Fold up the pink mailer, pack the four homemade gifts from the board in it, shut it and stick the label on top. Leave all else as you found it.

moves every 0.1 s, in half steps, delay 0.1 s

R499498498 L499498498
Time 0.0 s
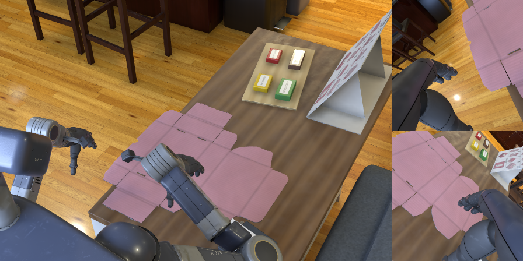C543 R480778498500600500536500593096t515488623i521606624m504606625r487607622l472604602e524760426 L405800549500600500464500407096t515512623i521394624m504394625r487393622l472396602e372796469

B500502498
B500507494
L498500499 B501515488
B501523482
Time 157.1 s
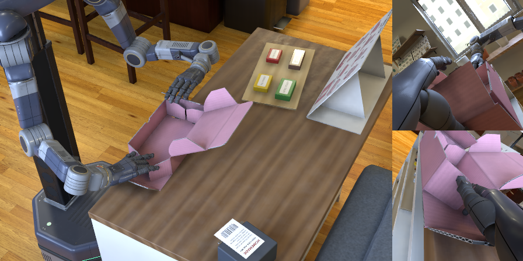C543 R440829553530592526572461557000t558603574i519636604m505594625r470628612l459622584e362808579 L474806617469571436531571564096t514514622i522382618m504384623r487385619l470390598e435806696

Ri505495504m503488502 L490484485496500501500t504496502
L487490486496500501500t501494502
L490494491t500493502
L493496496t500493502
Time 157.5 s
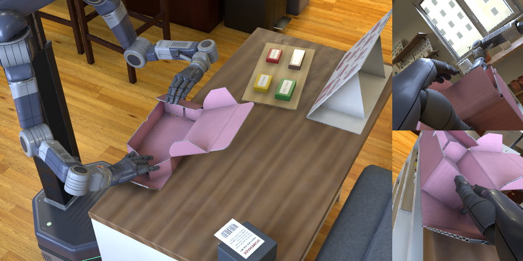C543 R440829552530592527572460557000t560602575i522632608m508595626r470627613l459622585e362808578 L473803615469569435531572562096t518516622i521394624m504393625r487393621l472395602e435807695

Lt500493502
Lt499493502
Lt499492502
hold
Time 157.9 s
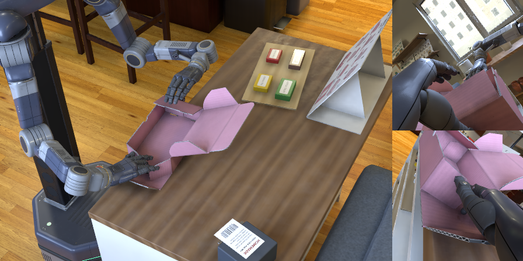C543 R440829552530592527572460557000t560601575i522632608m508595626r470627613l459622585e362808578 L473802614469569435530572562096t517514622i521394624m504393625r487393621l472396602e435807695

Lt499492502
Lt498492502
Lt498491502
Lt498490503i500502501m500501500r500501500
L498500499i500514501m500510500r500510500l500507504
L498504501t499492502i500517501m500513500r500512500l500509505
L499506504500502500500t499494502m500512500r500512500l500509504
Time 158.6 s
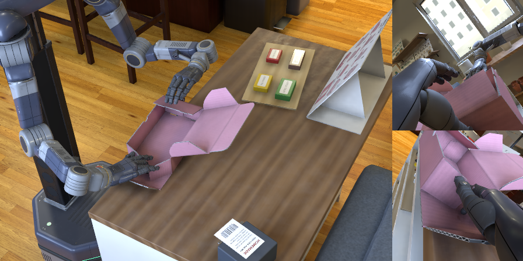C543 R440829552530592527572460557000t560601575i522632608m508594626r470627613l459622585e362808578 L472803615469569435530572562093t516512623i521407625m504402625r487401622l472401605e435807695

L499506504i500511500m500512500r500512500l500510504
L499506504i500506500m500512500r500512500l500508502
L499506504t500501500i500506500m500512500r500512500l500510502
L499506504i500505500m500505500r500505500
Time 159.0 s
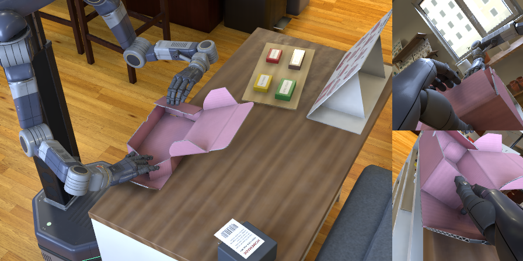C543 R440829552530592527572460557000t559602575i522632608m508594626r471627613l460622585e362808578 L472804616468569435531572562080t515512623i521417625m504417625r487416622l472413609e435807695

L499506504500500500500t500498501i500501500m500499500r500506500l500506500
Ri501508493m495495498 L498506506t500489503i500503500m500499500
Ri501511490m493493498 L498506506r500503500
Ri502511488m493491498 L501506504t501489503i500504500m500503500r500503500l500503500
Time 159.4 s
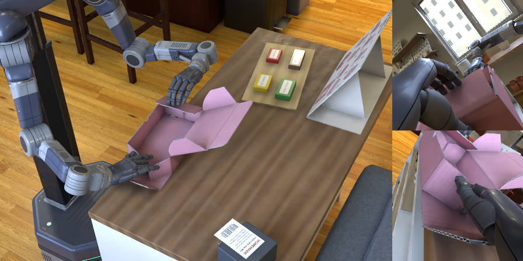C543 R440830553529592527572461557000t558602574i522637604m506595625r470628612l460623584e362808578 L472805616468569436531572562077t514510624i521420625m504417625r488422622l473419609e434807695

Ri503507491m494485499 L501506504502500499500i500503500m500503500r500503500l500503500
Rt499500500i504501499m496485500 L499504504t501492502i500503500m500503500l500503500
Ri505499501m499487501 L498504501502500499500
Lr500501500l500501500
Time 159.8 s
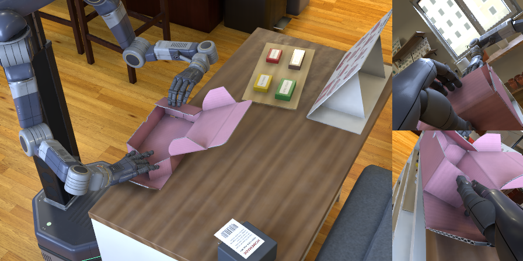C543 R440830553529592527572460557002t557603574i524645595m500594623r470628612l459623584e362808579 L473806618469571437532571563067t514504625i521423625m504421625r488424622l473423609e434807696

Lt501495501m500501500r500501500l500501500
R500500500500500500500 L500500500i500501500
Lr500501500
Ri495492509m506499502 Lt500496500i500501500m500501500l500501500
